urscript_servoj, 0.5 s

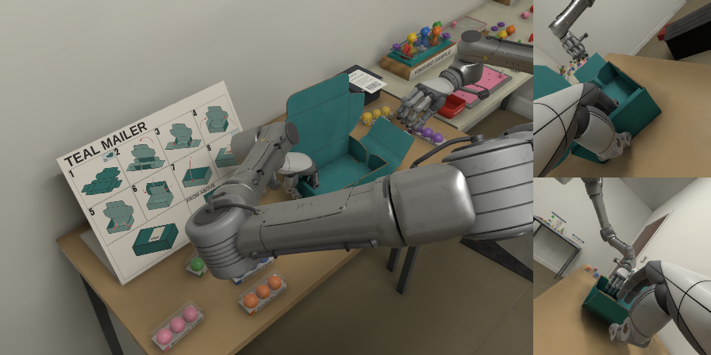R joints 31 52 -34 77 137 -73 -93, 568 -240 97, -2 63 -77, -3 77 64, 43, tips 14 23 133, 25 82 135, 7 83 135, -11 83 131. L joints 44 45 -60 95 94 -53 -56, 576 122 27, 3 -9 -100, 11 99 -9, 3, tips 18 -44 131, 26 -64 135, 6 -63 134, -11 -61 130. Torso joints 804. Base. Camera -121 698 916, 61 -41 -68, -56 -83 0
servoj([0.5397, 0.8998, -0.5902, 1.3386, 2.3978, -1.2815, -1.6176]) # right
rq_move(149) # right
set_thumb([0.014, 0.023, 0.133]) # right
set_index([0.025, 0.082, 0.135]) # right
set_middle([0.007, 0.083, 0.135]) # right
set_ring([-0.011, 0.083, 0.131]) # right
servoj([0.7646, 0.7897, -1.0398, 1.6666, 1.6323, -0.9207, -0.9817]) # left
rq_move(247) # left
set_thumb([0.018, -0.044, 0.131]) # left
set_index([0.026, -0.064, 0.135]) # left
set_middle([0.006, -0.063, 0.134]) # left
set_ring([-0.011, -0.061, 0.130]) # left
set_torso([0.804])
set_base([0.000, 0.000, 0.0000])

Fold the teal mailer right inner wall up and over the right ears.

servoj([0.5156, 0.7790, -0.5635, 1.1279, 2.4100, -1.3705, -1.8218]) # right
rq_move(136) # right
set_thumb([0.013, 0.019, 0.134]) # right
set_index([0.024, 0.083, 0.135]) # right
set_middle([0.007, 0.083, 0.136]) # right
set_ring([-0.012, 0.084, 0.131]) # right
servoj([0.7682, 0.7850, -1.0568, 1.6541, 1.6385, -0.9103, -0.9916]) # left
rq_move(255) # left
set_thumb([0.010, -0.069, 0.119]) # left
set_index([0.022, -0.045, 0.126]) # left
set_middle([0.006, -0.056, 0.130]) # left
set_ring([-0.011, -0.058, 0.129]) # left
set_base([0.000, 0.000, -0.0001])
